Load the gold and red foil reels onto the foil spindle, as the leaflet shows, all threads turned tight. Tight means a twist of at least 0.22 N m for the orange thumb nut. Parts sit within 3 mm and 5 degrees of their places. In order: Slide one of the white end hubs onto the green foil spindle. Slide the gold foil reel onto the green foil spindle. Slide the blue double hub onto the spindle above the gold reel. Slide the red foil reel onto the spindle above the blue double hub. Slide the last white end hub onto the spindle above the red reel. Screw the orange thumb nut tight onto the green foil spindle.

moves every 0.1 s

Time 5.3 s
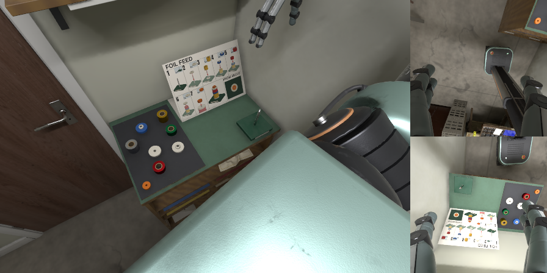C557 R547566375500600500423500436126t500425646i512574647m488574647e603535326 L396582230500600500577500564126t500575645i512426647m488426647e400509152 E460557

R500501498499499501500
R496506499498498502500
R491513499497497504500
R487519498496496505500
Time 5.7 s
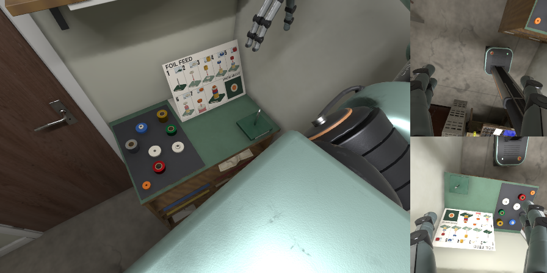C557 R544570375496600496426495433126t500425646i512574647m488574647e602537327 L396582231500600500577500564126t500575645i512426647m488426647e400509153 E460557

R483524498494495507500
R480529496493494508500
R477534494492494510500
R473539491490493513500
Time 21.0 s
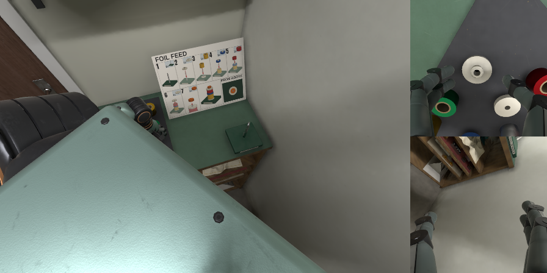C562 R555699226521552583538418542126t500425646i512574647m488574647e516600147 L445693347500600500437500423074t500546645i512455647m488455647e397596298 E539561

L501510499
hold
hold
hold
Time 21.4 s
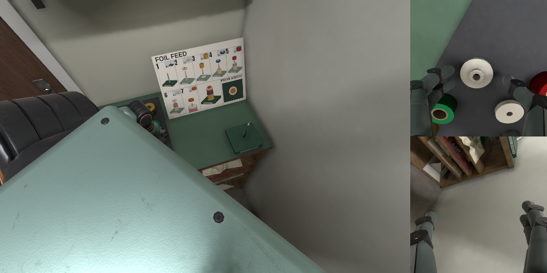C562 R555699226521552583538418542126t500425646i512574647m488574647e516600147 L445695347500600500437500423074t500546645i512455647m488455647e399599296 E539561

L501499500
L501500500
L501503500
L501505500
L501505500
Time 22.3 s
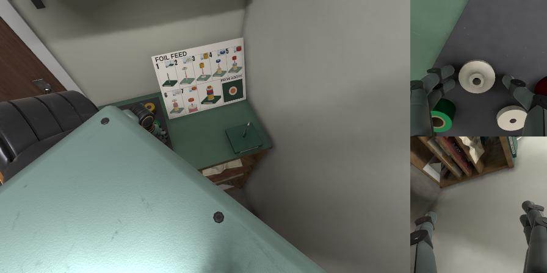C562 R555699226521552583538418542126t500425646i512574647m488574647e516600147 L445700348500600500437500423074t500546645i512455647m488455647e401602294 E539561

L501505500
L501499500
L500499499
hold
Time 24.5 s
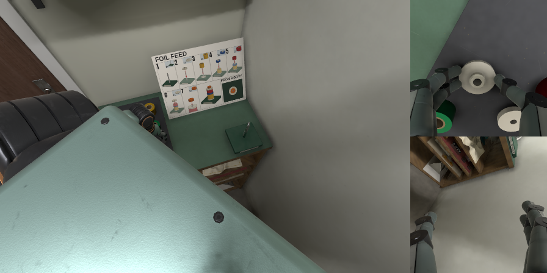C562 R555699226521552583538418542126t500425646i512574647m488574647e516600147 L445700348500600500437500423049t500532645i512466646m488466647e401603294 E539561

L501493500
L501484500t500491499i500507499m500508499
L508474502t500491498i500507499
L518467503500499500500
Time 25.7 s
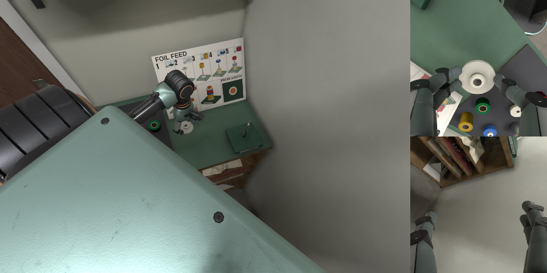C562 R554699226521552583538418542126t500425646i512574647m488574647e516600147 L485668355500600500446500416048t500531645i512467646m488467647e424617301 E539561

L552483509500495500500
L553484509500495500500
L552487509500496500500
L553488509501496500500
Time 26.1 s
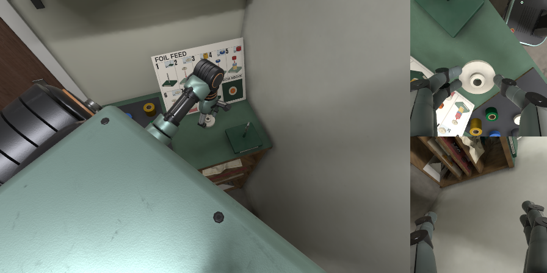C562 R554699226521552583538418542126t500425646i512574647m488574647e516600147 L507662359500600499452499412048t500531645i512467646m488467647e453625301 E539561

L553491509501496500500
L554493509501496500500
L550496509500497500500
L547499508500497500500
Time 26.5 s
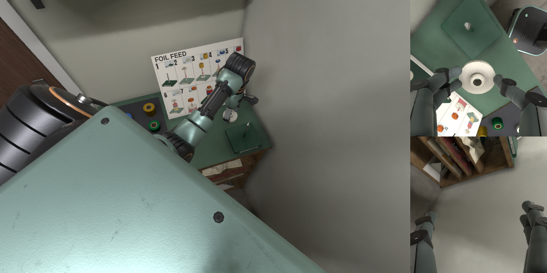C562 R554699226521552583538418542126t500425646i512574647m488574647e516600147 L529660362500600499457499410048t500531645i512467646m488467647e478621303 E539561

L536502506
L524503504
L511502501501499499500
L503501500
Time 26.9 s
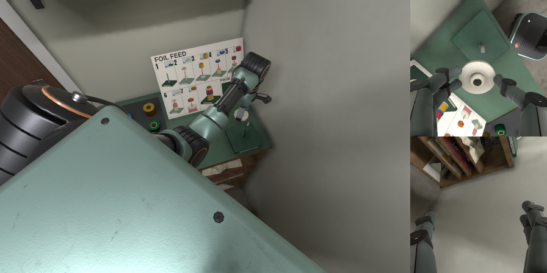C562 R554699226521552583538418542126t500425646i512574647m488574647e516600147 L539661364500600500458499409048t500531645i512467646m488467647e488617305 E539561

hold
hold
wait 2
L499499499
L498499499
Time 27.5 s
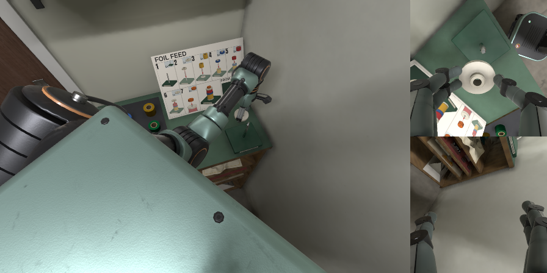C562 R554699226521552583538418542126t500425646i512574647m488574647e516600147 L539662364500600500458500409048t500531645i512467646m488467647e488617305 E539561

hold
L498499499
hold
hold
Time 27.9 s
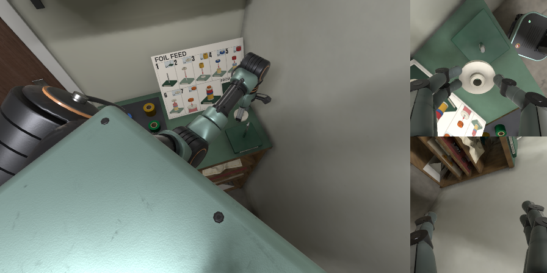C562 R554699226521552583538418542126t500425646i512574647m488574647e516600147 L538662364500600500458500409048t500531645i512467646m488467647e488617304 E539561

L507499494
L514500489
L518501486
L518503487
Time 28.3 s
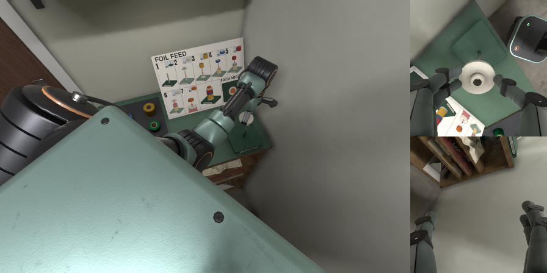C562 R554699226521552583538418542126t500425646i512574647m488574647e516600147 L544662360500600500458500409048t500531645i512467646m488467647e491617302 E539561

L512508491
L505513496
L499516499
L499518500
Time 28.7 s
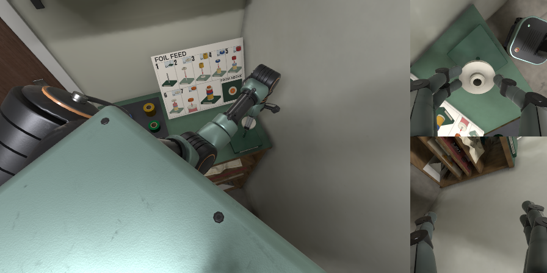C562 R554699226521552583538418542126t500425646i512574647m488574647e516600147 L547668358500600500458500409048t500531645i512467646m488467647e493616300 E539561

L499522500
L499527499
L499531499
L499532499
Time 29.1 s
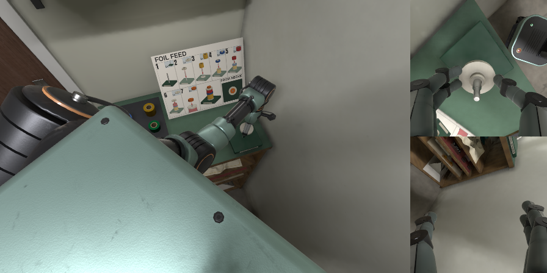C562 R554699226521552583538418542126t500425646i512574647m488574647e516600147 L547681358500600500458500409048t500531645i512467646m488467647e492617301 E539561

L499530500
L499525500
L499518500
L499512499
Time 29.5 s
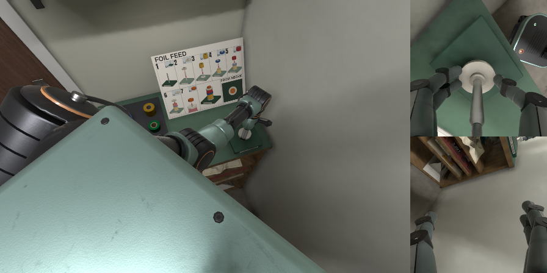C562 R554699226521552583538418542126t500425646i512574647m488574647e516600147 L547691358500600500458500409048t500531645i512467646m488467647e492616302 E539561

L499506499
hold
hold
Lt500494499i500505499m500506499
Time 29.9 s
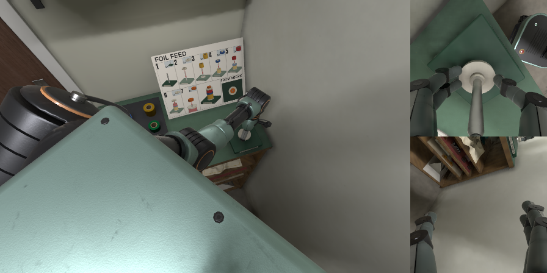C562 R554699226521552583538418542126t500425646i512574647m488574647e516600147 L547692358500600500458500409048t500531645i512467646m488466647e492616303 E539561

Lt500498500i500502500m500502500
Lt500501500i500499500m500499500
Lt500502500i500498500m500498500
Lt500503500i500496500m500496500
Lt500504500i500496500m500496500
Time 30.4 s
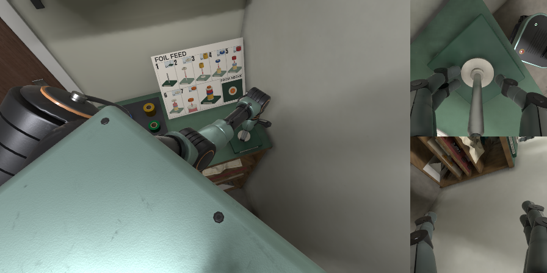C562 R554699226521552583538418542126t500425646i512574647m488574647e516600147 L547692358500600500458500409054t500535646i512464647m488464647e492616303 E539561

Lt500509500i500493500m500493500
Lt500508500
hold
hold
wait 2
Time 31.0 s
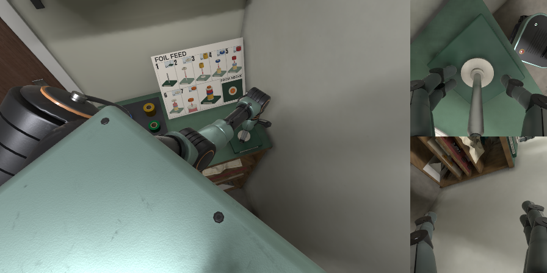C562 R554699226521552583538418542126t500425646i512574647m488574647e516600147 L547692358500600500458500409068t500543646i512458647m488458647e492616302 E539561

L499497499
L499490499
L499482499
L495476499
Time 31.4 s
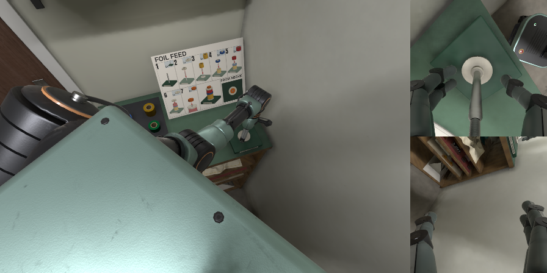C562 R554699226521552583538418542126t500425646i512574647m488574647e516600147 L546688358500600500459500409068t500543646i512458647m488458647e492617301 E539561

L489474497
L475476495500499501500
L462477495
L452479496500498500500
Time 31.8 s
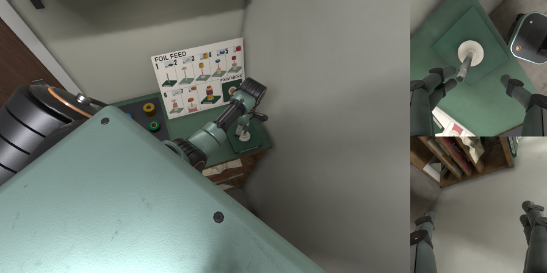C562 R554699226521552583538418542126t500425646i512574647m488574647e515600147 L537678357500600500459500409068t500543646i512458647m488458647e484621297 E539561

L448482497500498500500
L447486500499498500500
L446488502499498501500
L447490505500498501500
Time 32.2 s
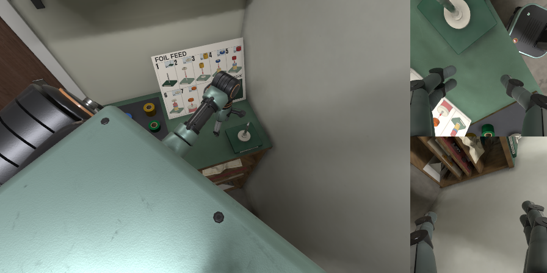C562 R554699226521552583538418542126t500425646i512574647m488574647e516600147 L515671357500600500462500407068t500543646i512458647m488458647e465626296 E539561

L447492507500498500500
L447494509499498500500
L448495511499497500500
L448496514500497500500
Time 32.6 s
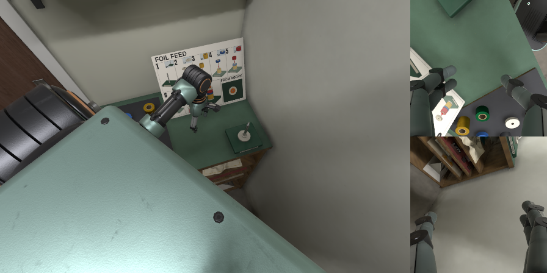C562 R554699226521552583538418542126t500425646i512574647m488574647e516600147 L492669361500600500465500406068t500543646i512458647m488458647e439622303 E539561

L449497516500498500500
L449499518500498500500
L450501521500497500500
L451502523500497500500
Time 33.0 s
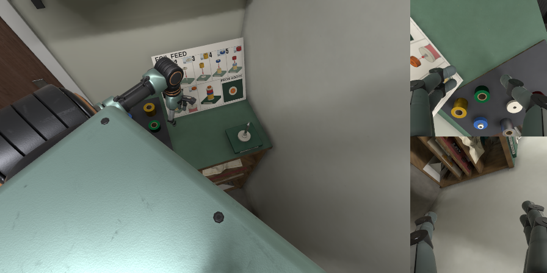C562 R554699226521552583538418542126t500425646i512574647m488574647e516600147 L471668369500600500469500405068t500543646i512458647m488458647e416607311 E539561

L453503524500498500500
L455505526500498501500
L455507528500498501500
L458509530500498500500
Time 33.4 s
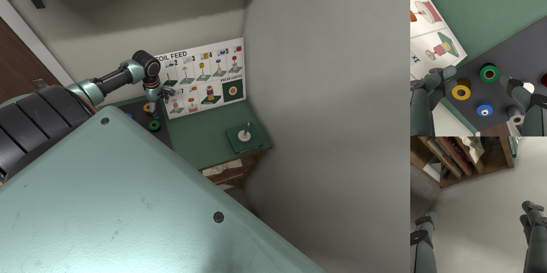C562 R555699226521552583538418542126t500425646i512574647m488574647e516600147 L451671380500600500472500404068t500543646i512458647m488458647e407595317 E539561

L461511531501498500500
L465515530
L471518527501499500500
L481518519
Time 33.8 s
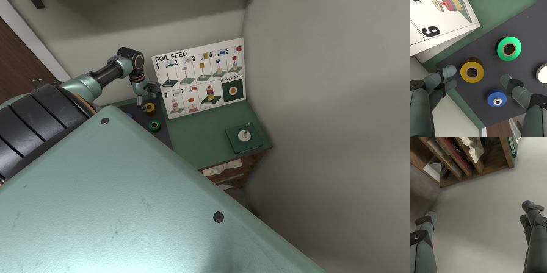C562 R555699226521552583538418542126t500425646i512574647m488574647e517600147 L435677393501600500474500403068t500543646i512458647m488458647e412596321 E539561

L491515509500499501500
L498508503
L501502500
hold
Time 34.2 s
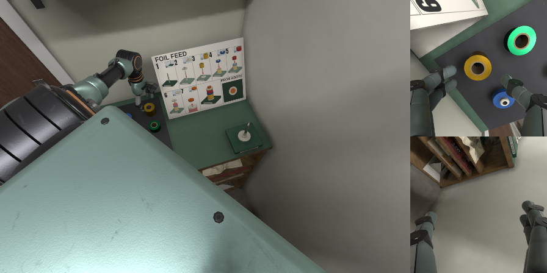C562 R554699226521552583538418542126t500425646i512574647m488574647e516600147 L432682396500600500475500403068t500543646i512458647m488458647e416599322 E539561

hold
hold
hold
L502499499
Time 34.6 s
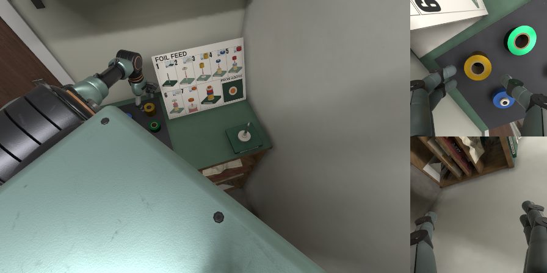C562 R555699226521552583538418542126t500425646i512574647m488574647e516600147 L433682396500600500475500403068t500543646i512458647m488458647e416599322 E539561

hold
hold
hold
L503506499
L504514499
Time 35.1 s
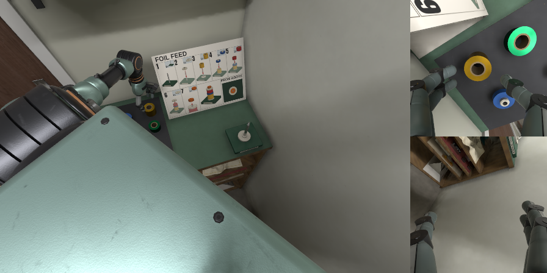C562 R555699226521552583538418542126t500425646i512574647m488574647e516600147 L433683396500600500475500403068t500543646i512458647m488458647e417600322 E539561

L503520500
L502520500
L502518499
L501515499
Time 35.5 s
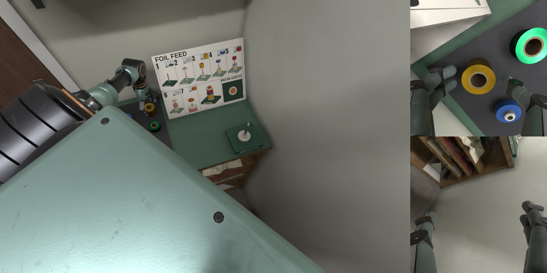C562 R554699226521552583538418542126t500425646i512574647m488574647e516600147 L434692396500600500475500403068t500543646i512458647m488458647e424604323 E539561

L500508499
hold
hold
hold
hold
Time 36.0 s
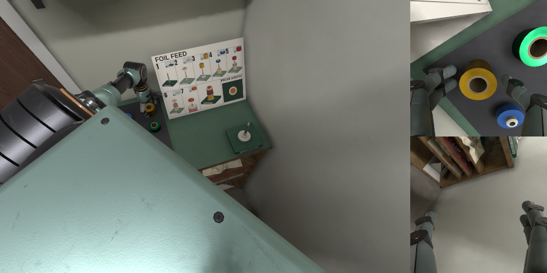C562 R554699226521552583538418542126t500425646i512574647m488574647e516600147 L434694396500600500475500403068t500543646i512458647m488458647e426604323 E539561

hold
L500498500
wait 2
L500499499
hold
Lt500496500i500504500m500504500
Lt500495500i500505500m500505500
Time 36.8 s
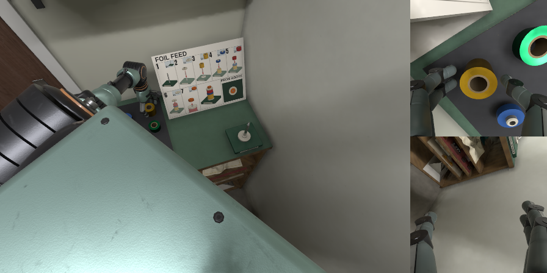C562 R554699226521552583538418542126t500425646i512574647m488574647e516600147 L434694396500600500475500403067t500542646i512459647m488458647e426604324 E539561

Lt500495500i500505500m500505500
Lt500495500i500505500m500505500
Lt500495500i500505500m500505500
Lt500495500i500505500m500505500
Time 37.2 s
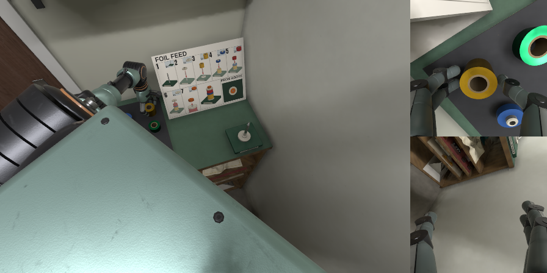C562 R554699226521552583538418542126t500425646i512574647m488574647e516600147 L434694396500600500475500403054t500536646i512465647m488464647e426604324 E539561

Lt500495500i500505500m500505500
Lt500495500i500505500m500505500
Lt500500499i500505500m500501500
Lt500501500i500505500
Lt500496499i500502499m500503499
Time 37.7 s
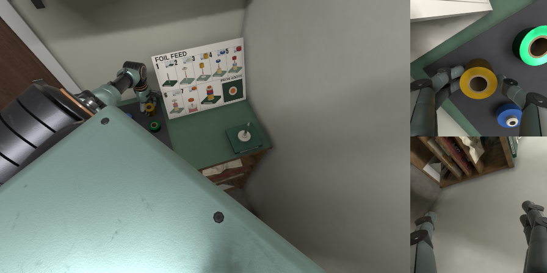C562 R554699226521552583538418542126t500425646i512574647m488574647e516600147 L434694396500600500475500403048t500535646i512471647m488467647e426604324 E539561

Lt500489498i500504499m500506499
Lt500484497i500507498m500510498
Li500509498m500511498
L500497499t500486497i500510498
L500489499m500512498
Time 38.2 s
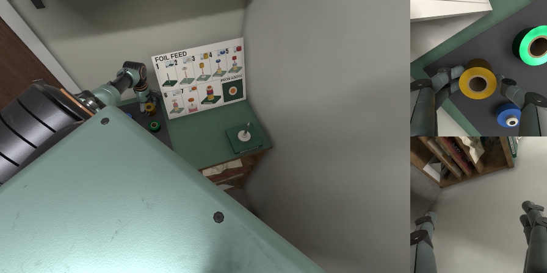C562 R554699226521552583538418542126t500425646i512574647m488574647e516600147 L434693396500600500475500403045t500531645i512471646m488468647e425604323 E539561

L501479499
L504467495
L508460489
L517459480
